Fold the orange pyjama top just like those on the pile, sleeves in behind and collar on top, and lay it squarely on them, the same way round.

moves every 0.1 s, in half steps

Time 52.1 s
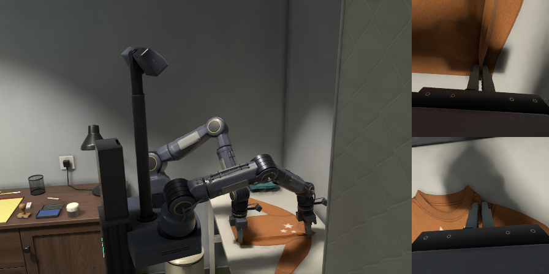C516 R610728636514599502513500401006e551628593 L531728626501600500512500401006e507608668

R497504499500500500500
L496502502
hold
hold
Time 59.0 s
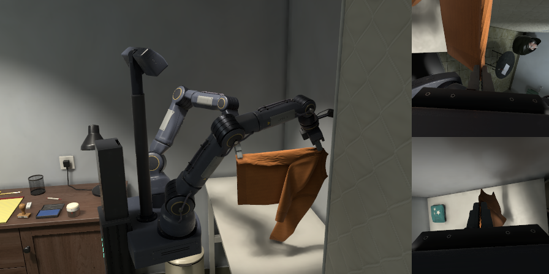C516 R609614611541583538512537408003e515579556 L529619599517580443510441420004e470576693

R498438477508502498500 L498442477489500496500
R499442478508502498500 L496444478490500498500
R497462488 L496464486493500499500
hold
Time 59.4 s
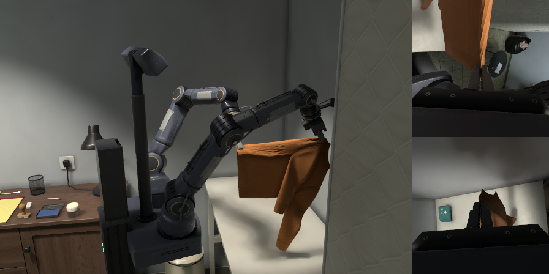C516 R609603607542581542511541410003e514579555 L529609595518577438509436423004e470576691

hold
hold
hold
hold
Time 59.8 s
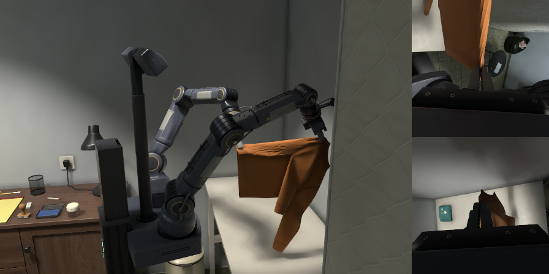C516 R609603607542581542511541410003e514579555 L529609595518576438509436424004e470576691

hold
hold
hold
hold
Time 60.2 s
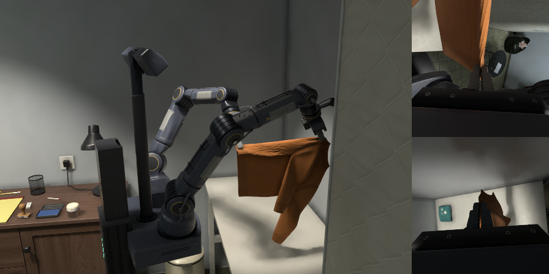C516 R609603607542581542511541410003e514579555 L529609595518576438509436424004e470576691

hold
hold
hold
hold
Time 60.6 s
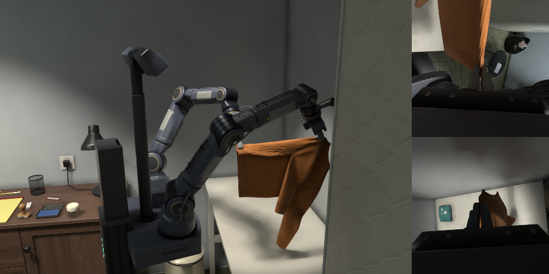C516 R609603607542581542511541410003e514579555 L529609595518576438509436424004e470576691

hold
hold
hold
hold
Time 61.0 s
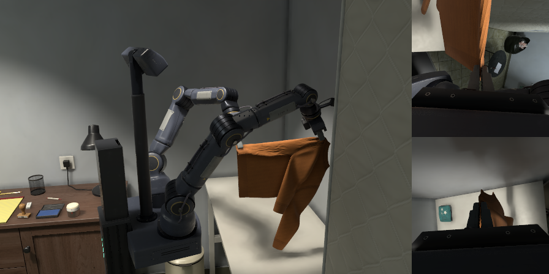C516 R609603607542581542511541410003e514579555 L529609595518576438509436424004e470576691

hold
hold
hold
hold
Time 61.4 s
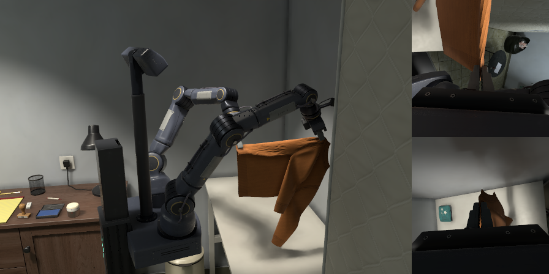C516 R609603607542581542511541410003e514579555 L529609595518576438509436424004e470576691

hold
hold
hold
hold
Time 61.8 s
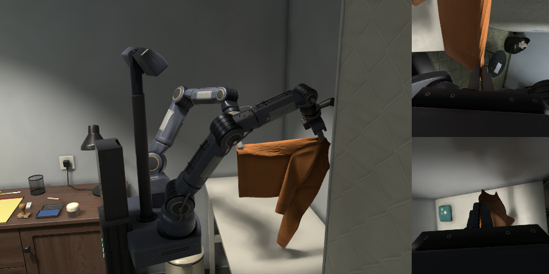C516 R609603607542581542511541410003e514579555 L529609595518576438509436424004e470576691

hold
hold
hold
hold
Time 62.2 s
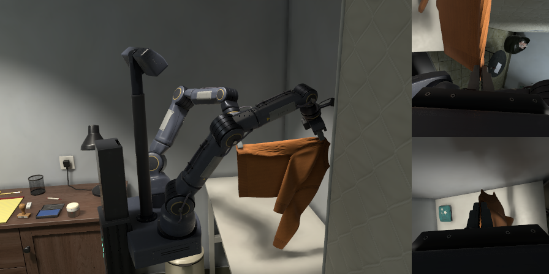C516 R609603607542581542511541410003e514579555 L529609595518576438509436424004e470576691

hold
hold
hold
hold
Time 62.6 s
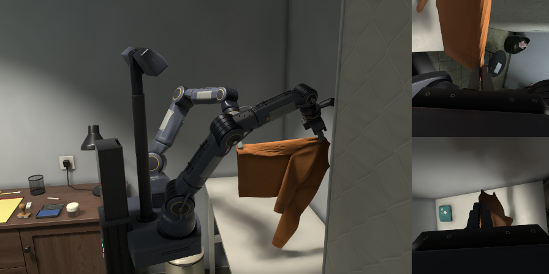C516 R609603607542581542511541410003e514579555 L529609595518576438509436424004e470576691

hold
hold
hold
hold
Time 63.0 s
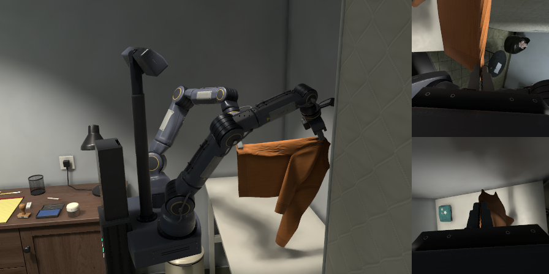C516 R609603607542581542511541410003e514579555 L529609595518576438509436424004e470576691

hold
hold
hold
hold
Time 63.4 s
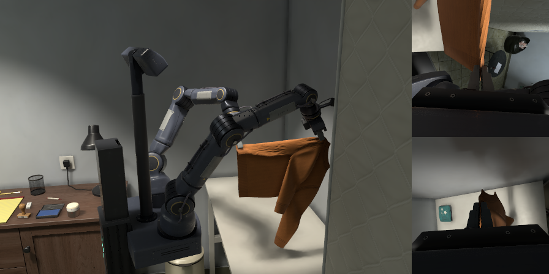C516 R609603607542581542511541410003e514579555 L529609595518576438509436424004e470576691

hold
hold
hold
hold
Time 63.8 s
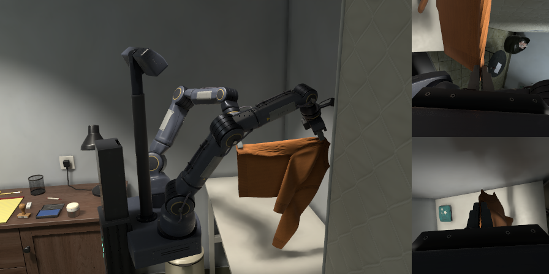C516 R609603607542581542511541410003e514579555 L529609595518576438509436424004e470576691

hold
hold
hold
hold
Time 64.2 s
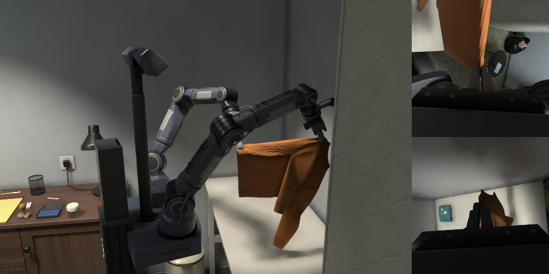C516 R609603607542581542511541410003e514579555 L529609595518576438509436424004e470576691

hold
hold
hold
hold
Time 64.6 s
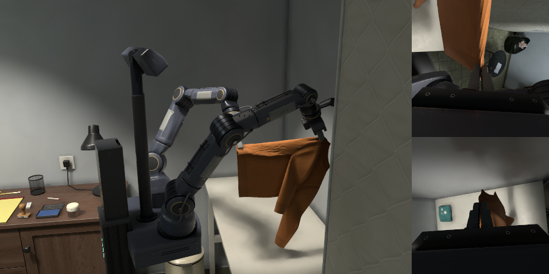C516 R609603607542581542511541410003e514579555 L529609595518576438509436424004e470576691

hold
hold
hold
hold
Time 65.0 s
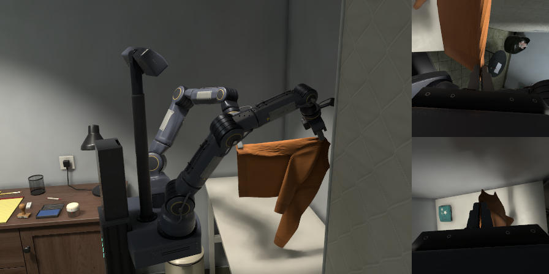C516 R609603607542581542511541410003e514579555 L529609595518576438509436424004e470576691

hold
hold
hold
hold
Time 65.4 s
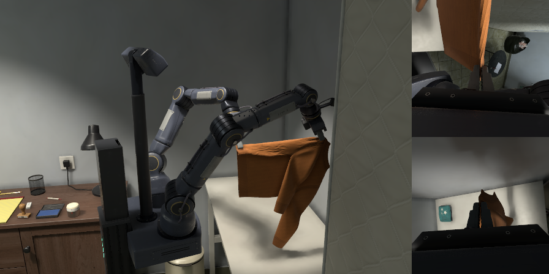C516 R609603607542581542511541410003e514579555 L529609595518576438509436424004e470576691

hold
R496520506 L495516504
R496540511498500501500 L493534510501500502500
R495550518496500502500 L493542519501502502500
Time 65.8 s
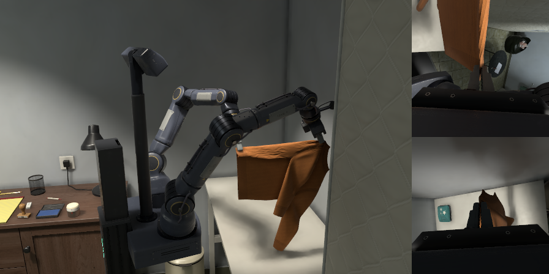C516 R609606607542581542511541409003e514579555 L529611595518576438509436424004e470576692

R494546525496498502500 L492538526501502502500
R492542535496498500500e511504504 L490536535503502503500
R491538544494500501500e516506510 L490532544506502504500
R489538553494500501500 L489532553508502503500
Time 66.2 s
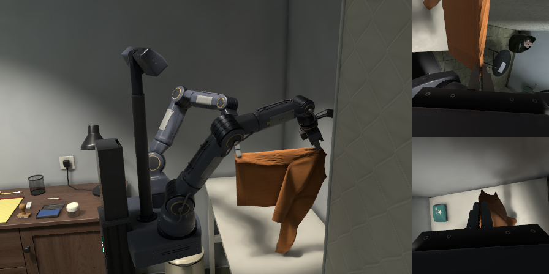C516 R608617614540583539512537408003e516579556 L528620602515579440510438422004e468577697

R489538558494498501500 L489530558508502503500
R490536555493498499500 L488532556506502504500
R491540553492500502500 L489534553506500504500e484506527
R490540549492500502500 L490538549508500503500e487506524
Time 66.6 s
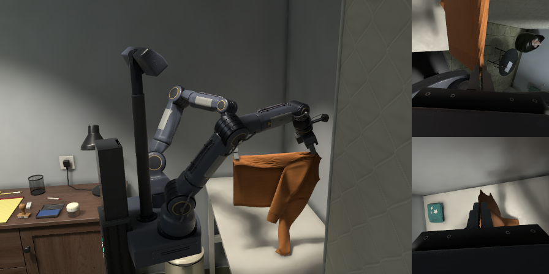C516 R607625626539585534512532406003e519580561 L527627614513582444510443419004e464577702

R491544548494500501500 L490538549508502503500
R490542546493500499500 L490538546505502502500
R490544546494500501500 L491540548505502502500
R490542546494498501500 L489542547508502503500
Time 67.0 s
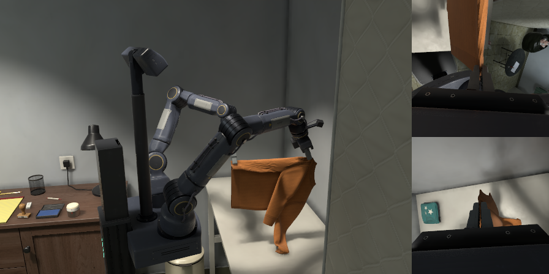C516 R605635635538587530512527405003e523582568 L525636624511584448510447416004e461578707

R492544545494498501500 L490542546508502503500
R492546545494500501500 L490542546508500503500
R490544546494500501500 L491542548508500503500
R490544546493500499500 L490542549508502503500
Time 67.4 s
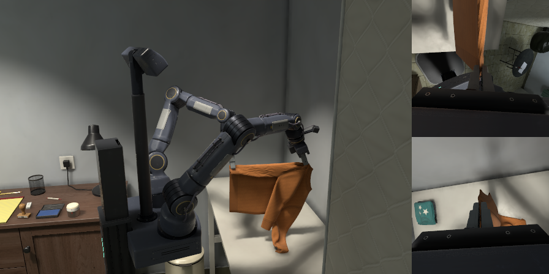C516 R604644645537589526512523403003e527585575 L524645633509587452511452413004e458578709

R491546548494500501500 L490544549508502503500
R491546548494500501500 L490544546508500503500
R492544545494500501500 L490544546508500503500
R491544544496498500500 L490546546508502503500
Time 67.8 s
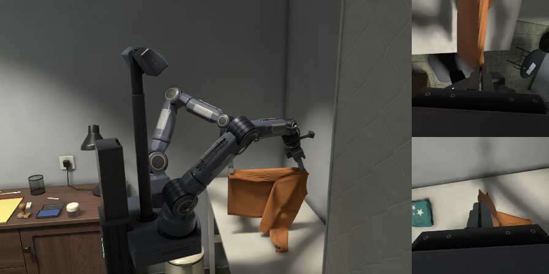C516 R603653654536590522512519403003e530589585 L523653642507590456511456411004e457579712

R491546544496498500500 L490546546508502503500e502512519
R492546545494500501500 L490548546508500503500
R492544545494500501500 L491546544508500503500
R495526527 L493528528
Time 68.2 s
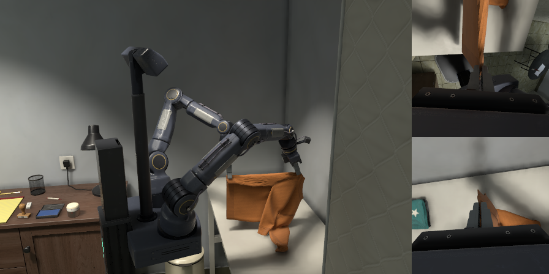C516 R602664665535592518512514402003e533594594 L521664653505592462511461408004e457581715

R497508508499500498500
L497498499
hold
hold
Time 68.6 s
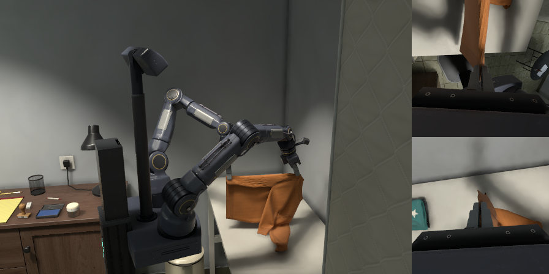C516 R601666666536592518512514402003e533594595 L521666655505593463511462408004e457582715

hold
R498498496 L499500498
R500498496 L501500497
hold
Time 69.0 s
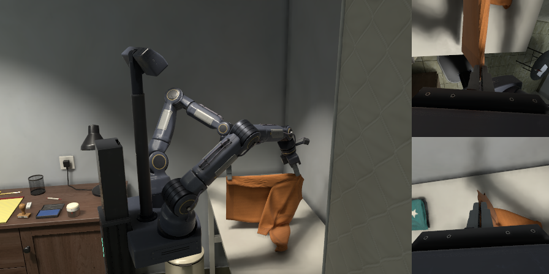C516 R602665666536592518512514402003e533594595 L521666655505593462511462408004e457582715

hold
L497498499
hold
hold
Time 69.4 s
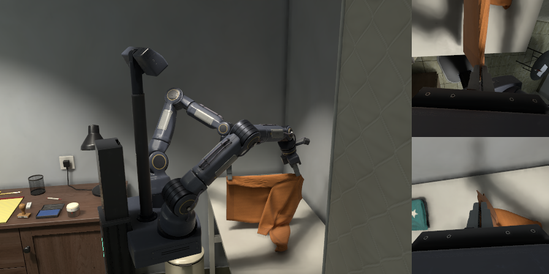C516 R602666666536592518512514402003e533594595 L522666655505593462511462408004e457582715

hold
hold
hold
hold
